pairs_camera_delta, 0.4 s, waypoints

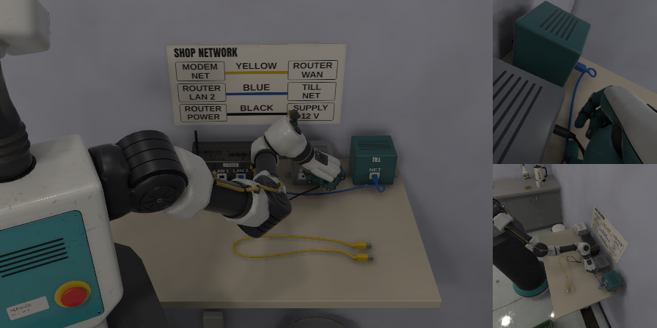R 204 55 1556, 4 66 75, 99 5 -9, 8, tips 18 30 107, 18 64 107, 6 44 70, -10 40 65, -22 39 56. Base. Camera 994, -2 -81 -59

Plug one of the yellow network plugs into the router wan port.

position x=+0 y=-5 z=-29 rotation rx=+4.7 ry=+0.0 rz=-0.2 grip=+1 thumb thumb_x=+0 thumb_y=+0 thumb_z=-1 index index_x=+0 index_y=+1 index_z=+0 middle middle_x=+0 middle_y=+0 middle_z=+4 ring ring_x=+0 ring_y=+0 ring_z=+2 little little_x=+0 little_y=+0 little_z=+3 | base forward=+0 left=+0 turn_left=+0.0
